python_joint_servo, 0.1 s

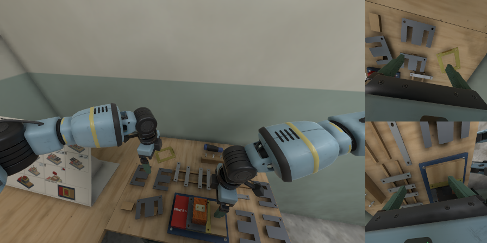R joints 126 32 -126 123 83 -54 8, 385 -124 63, 2 10 -99, -99 15 0, 106. L joints 109 28 -98 91 87 -80 -36, 524 127 93, 0 0 -100, 99 -16 0, 106. Torso joints 441. Head 0 38. Camera 181 0 566, 79 0 -62, 0 -100 0
right.servo_j([2.197, 0.560, -2.194, 2.138, 1.448, -0.946, 0.137])
right.gripper.move(0.106)
left.servo_j([1.909, 0.491, -1.715, 1.582, 1.515, -1.401, -0.635])
left.gripper.move(0.106)
torso.move(0.441)
head.move(0.000, 0.665)

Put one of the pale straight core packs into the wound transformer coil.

right.servo_j([2.187, 0.473, -2.176, 1.928, 1.586, -0.998, -0.027])
left.servo_j([1.912, 0.492, -1.714, 1.585, 1.515, -1.402, -0.634])
